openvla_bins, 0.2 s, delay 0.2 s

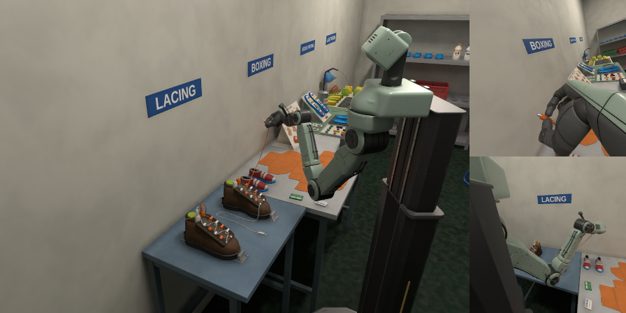R 168 -174 1770, -76 38 53, 30 -52 80, 0, tips 23 43 129, 27 67 131, 8 54 76, -14 52 67. Base. Camera 1002, -1 -90 -43

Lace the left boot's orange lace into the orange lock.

115 141 161 113 130 130 0 128 128 128 128 128 128 128 128 128 128 128 128 128 128 128
